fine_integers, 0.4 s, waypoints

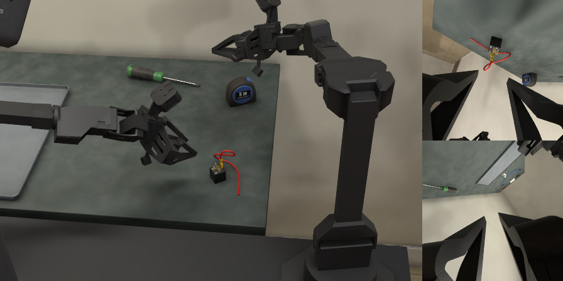R 457 -214 284, 26 92 -31, -87 36 35, 20. L 335 -160 121, 45 -65 -62, 83 56 2, 44. Camera -730 -370 1054, 75 11 -65, 13 -99 -3
45722,-21376,28406,-9136,18360,11034,1991,33468,-15981,12061,10840,20118,-5087,4393

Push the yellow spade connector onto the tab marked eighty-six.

done
